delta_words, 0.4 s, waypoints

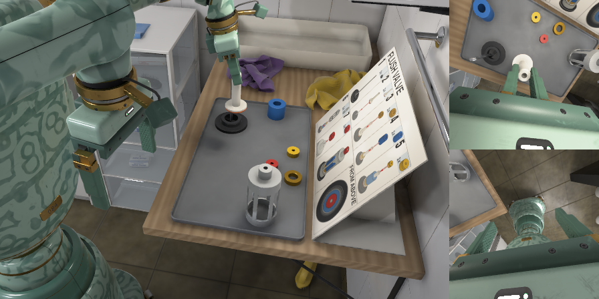R -135 380 395, 0 100 0, -38 0 -93, 110. L 30 473 808, 24 97 0, 1 0 -100, 21. Base. Camera 1503, 0 65 76, 100 0 0

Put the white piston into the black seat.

R right 0 tipaway 0 L left 5 up 50 away 78 tipaway 0 close 21 B500500500
